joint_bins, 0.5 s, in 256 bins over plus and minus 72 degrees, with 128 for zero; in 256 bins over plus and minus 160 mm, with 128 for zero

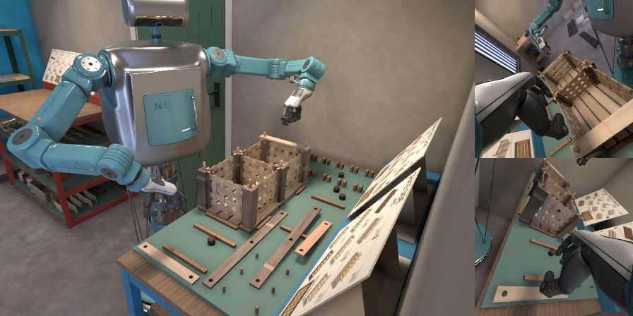R joints 46 47 -48 96 86 -68 -47, 456 -199 133, 0 0 -100, 20 98 0, 25, tips 16 19 106, 16 74 107, 6 44 74. L joints 51 77 -38 104 113 -78 -55, 401 351 280, 0 0 -100, -24 97 0, 25, tips 17 -19 107, 17 -75 107, 6 -43 74. Torso joints 373. Base. Camera 1148 -482 655, -71 56 -43, 61 79 2

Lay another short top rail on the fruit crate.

128 121 125 100 140 113 75 68 128 128 128 128 128 128 128 128 128 128 128 128 128 128 128 128 67 128 128 128 128 128 128 128 128 128 128 128 128 128
